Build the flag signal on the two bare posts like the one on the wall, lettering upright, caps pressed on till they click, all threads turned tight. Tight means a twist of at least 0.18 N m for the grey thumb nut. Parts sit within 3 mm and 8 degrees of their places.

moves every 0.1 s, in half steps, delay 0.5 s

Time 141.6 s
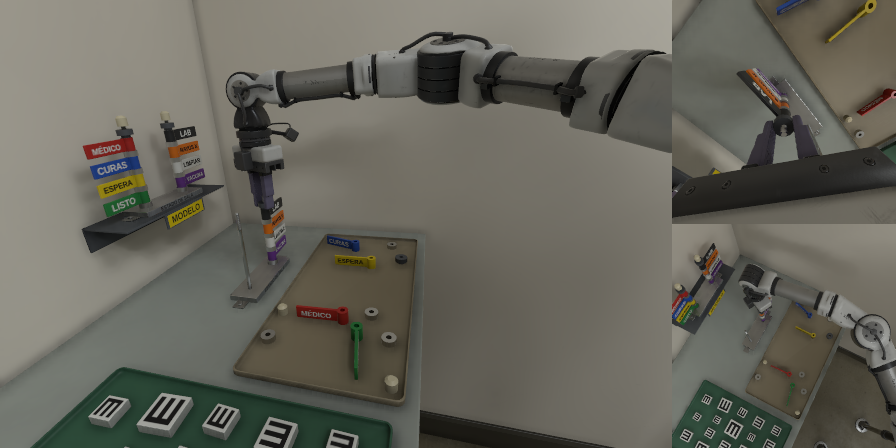C523 R460561419499600498572499430025e547499396

hold
hold
hold
hold
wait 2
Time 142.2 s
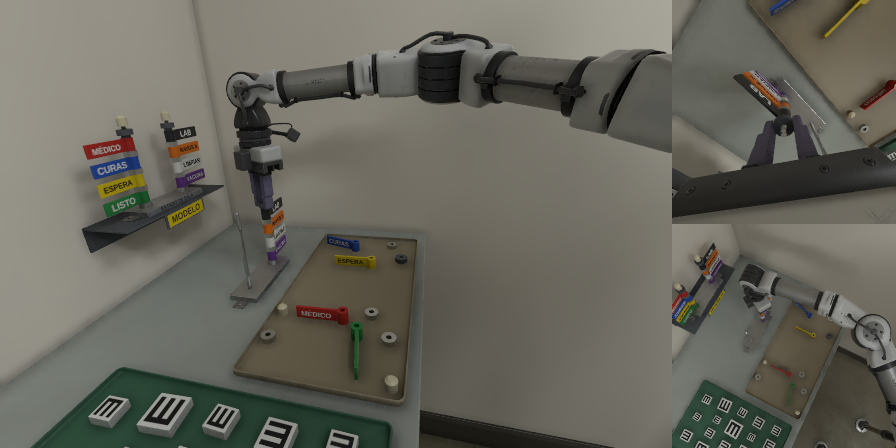C523 R460561419499600498569499428025e547499396

R500480500502500500500
R504460499502496500500
R526438491502476502500
R550430484500452500494
R567452471500426500500
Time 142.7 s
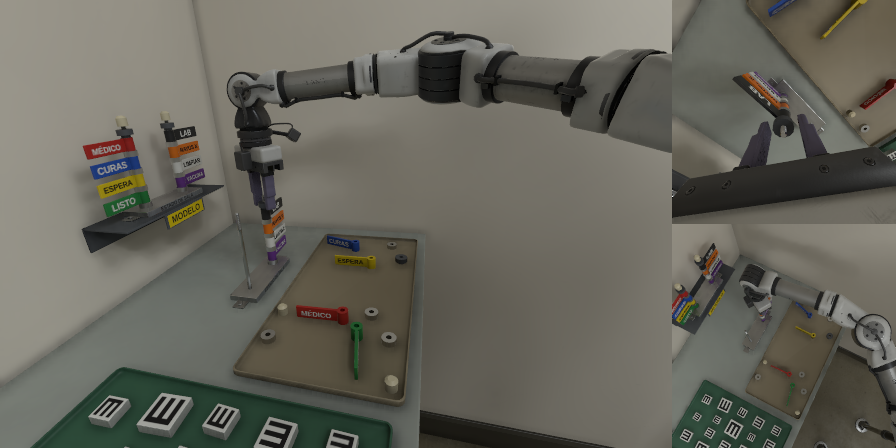C523 R461561419499600498568499427038e547499396

R567492453498406500500
R544534434498398500500
R517562420500396498500
R498578412500396498500
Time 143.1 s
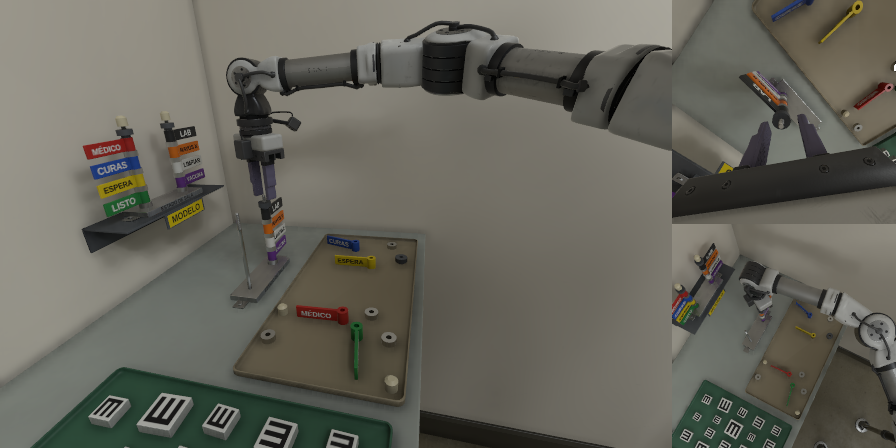C523 R463554418498600499574500432038e551494397

R490582408500396500500
R489582408498396500500
R490582408498398500500
R491582414500404500500
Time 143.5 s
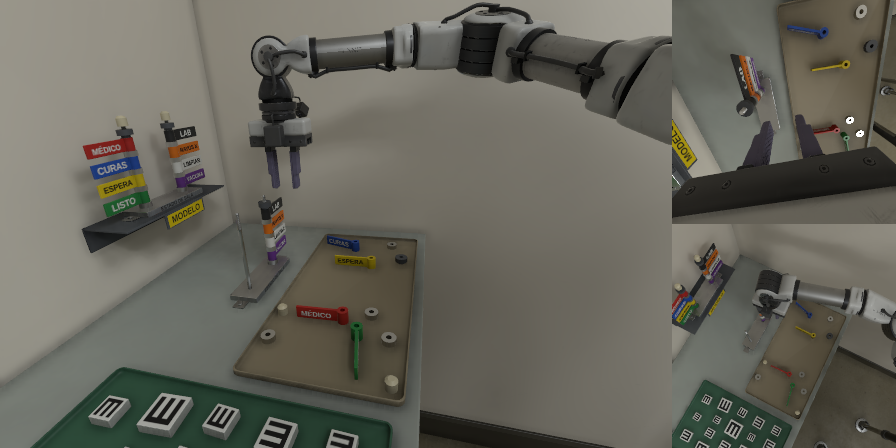C523 R476550409498600498599501490032e565490403

R492580429500418500500
R493566454500448502500
R498550481500478502500
R501530496500494500500
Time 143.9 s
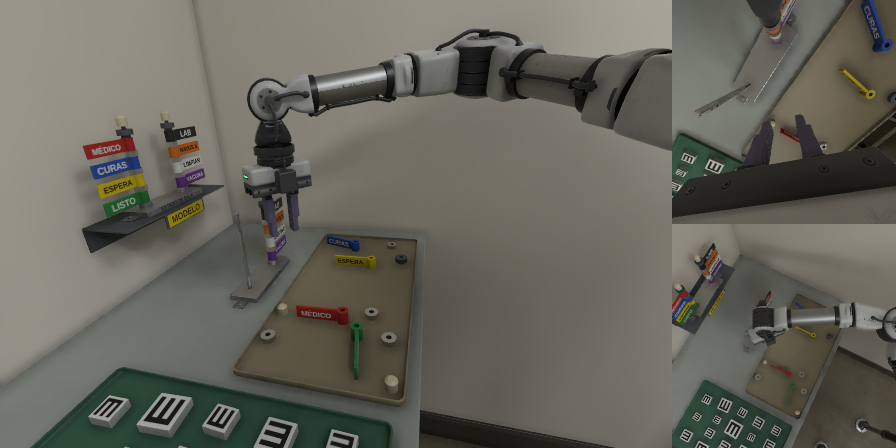C523 R475567389499600499578501563032e563499404

R500518500
hold
R500502500
hold
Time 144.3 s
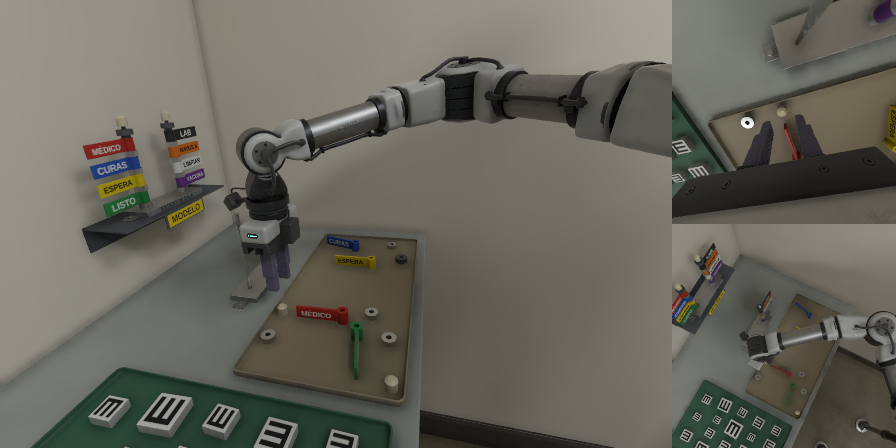C523 R473584374499600498530502595032e557508402

hold
R502514502
R502528502
R502534500
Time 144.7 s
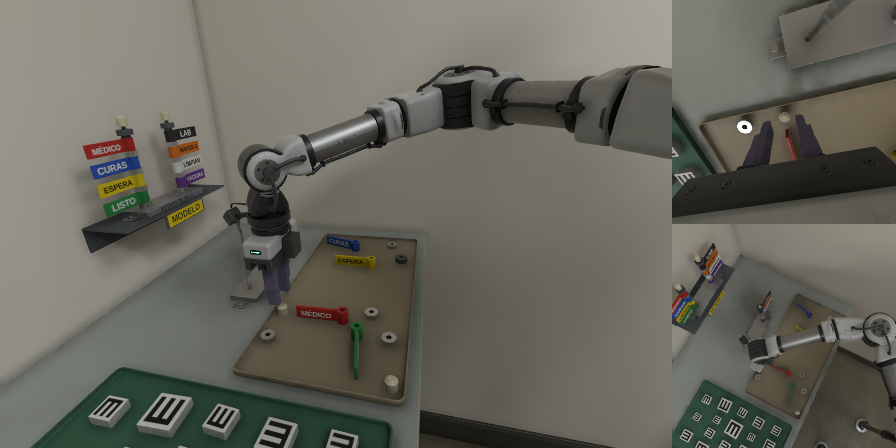C523 R473589374499600498527502596032e556511402

R500532500
R500524500
R500516500
hold
hold
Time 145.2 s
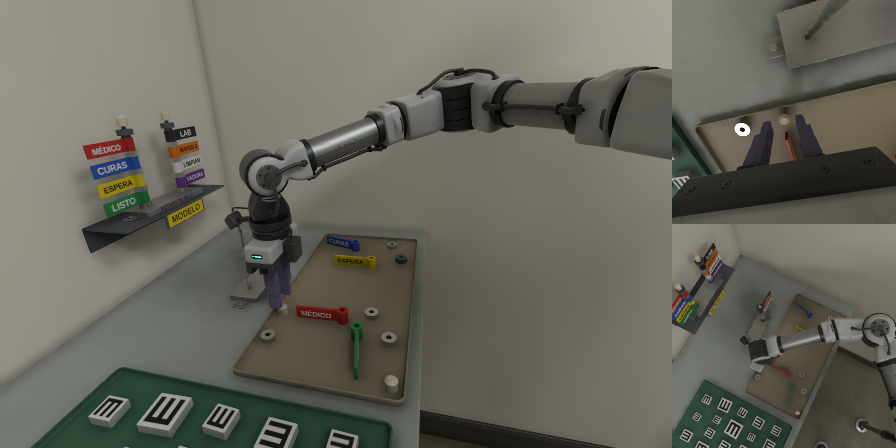C523 R473591374499600498528502596032e556512402

hold
R500500500500500500468
hold
hold
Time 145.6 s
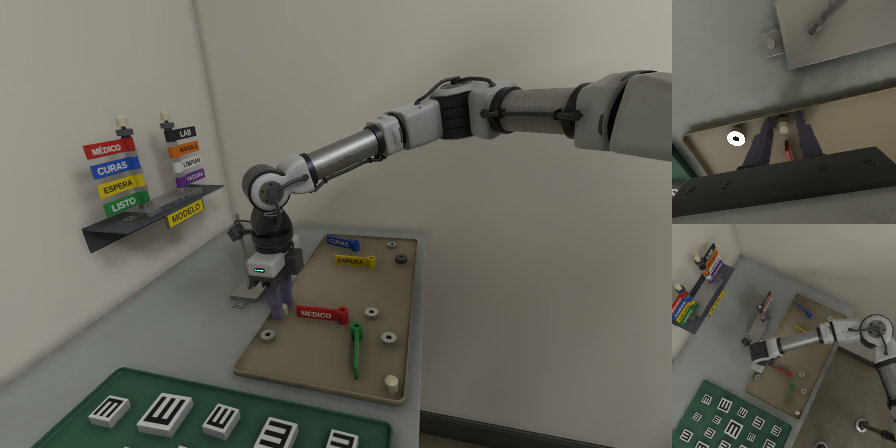C523 R473597374499600498528502596032e555515402

hold
hold
hold
hold
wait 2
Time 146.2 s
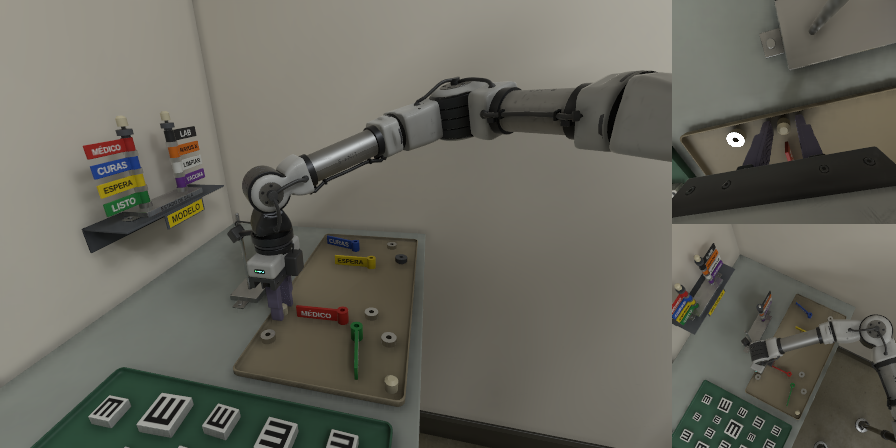C523 R473597374499600498528502596028e555515402

hold
R500482500
R500460500
R500434500
R500416502
R498406508e512462502
R494406517498502500500e510460500
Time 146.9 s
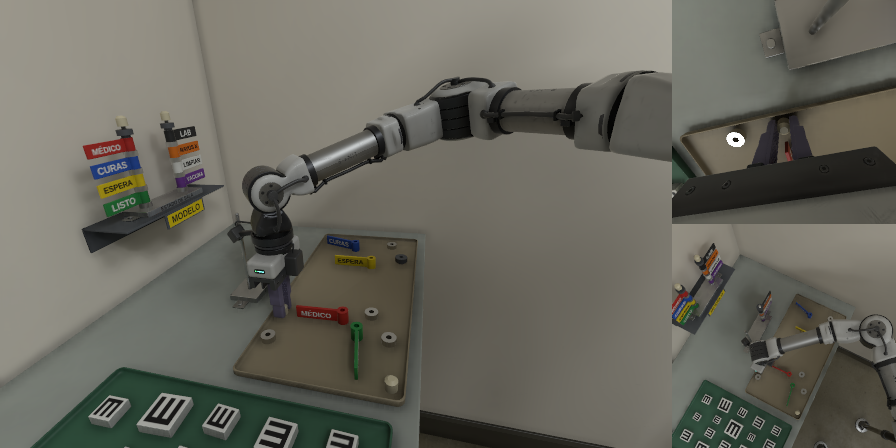C523 R473597374499600498528502596017e555515402

R487412544498504500500e505460497
R481416574500508500500e503468496
R477424593500510500500
R472434605500512500500
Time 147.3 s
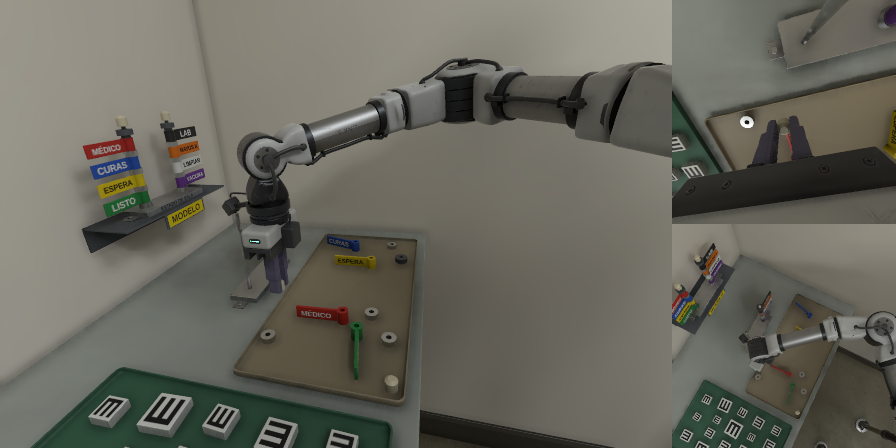C523 R473579375499600499528502596017e557506403

R469436608502512500500
R469438608502512500500
R473454603502512500500
R477474591502510500500
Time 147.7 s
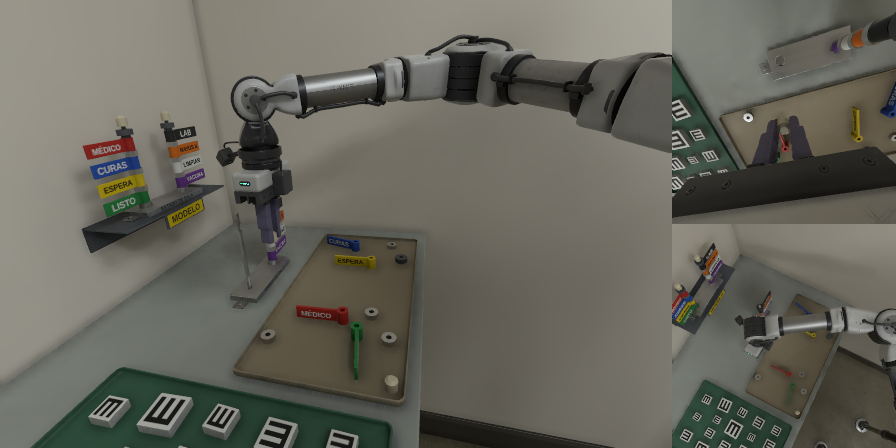C523 R470562386499600498532502595017e558500402

R486506558
R493530523
R497532504
R500520500
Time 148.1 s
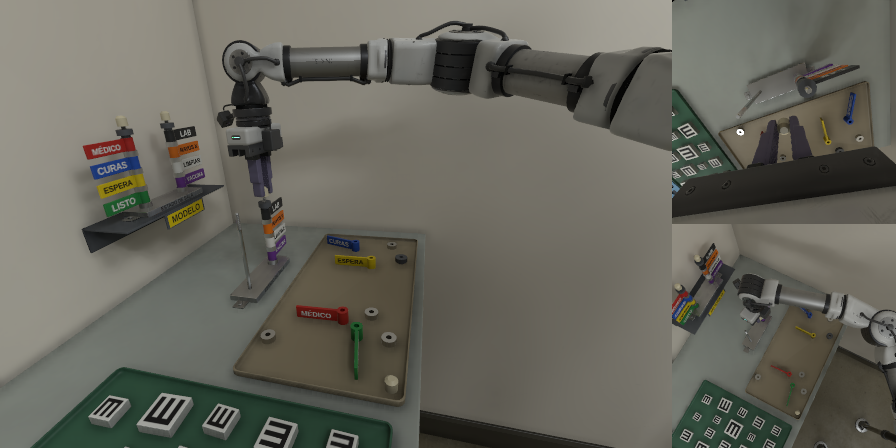C523 R463549409499600498540503592017e553496399

R500510500
hold
hold
hold
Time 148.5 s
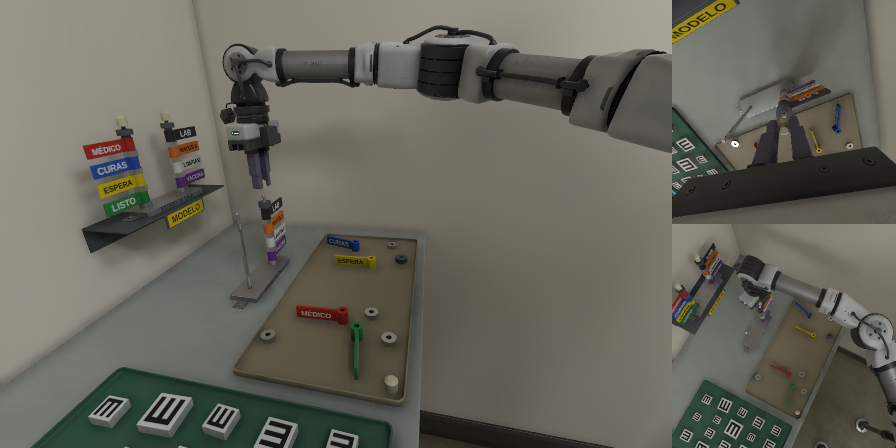C523 R461551420499600498543502590017e547498396

R500500500
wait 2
R500502500
R500506500
R500508500
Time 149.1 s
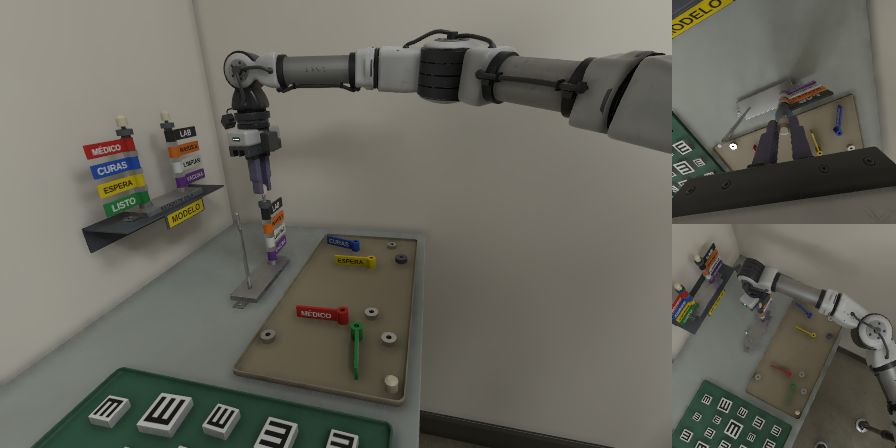C523 R461553420499600499543502590017e547499396

R500508500
R500508500
R500510500
R500510500
R500508500
R500506500
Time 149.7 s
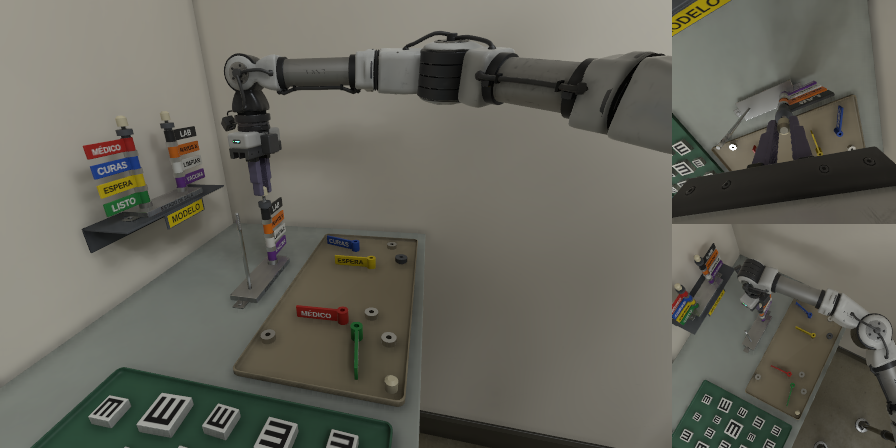C523 R461554420499600499543502590017e547499396

hold
hold
R500500500
hold
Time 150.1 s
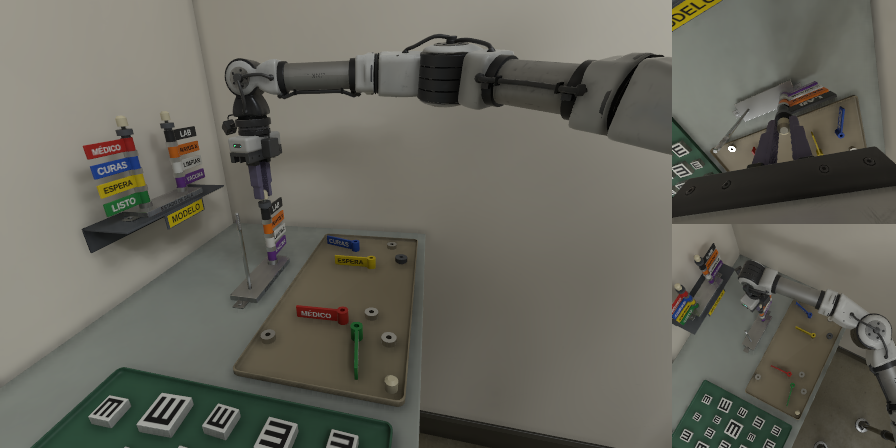C523 R461556420499600499543502590017e548500396

hold
hold
R500500500500500500510
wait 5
R500498500
R500490500
R500482500
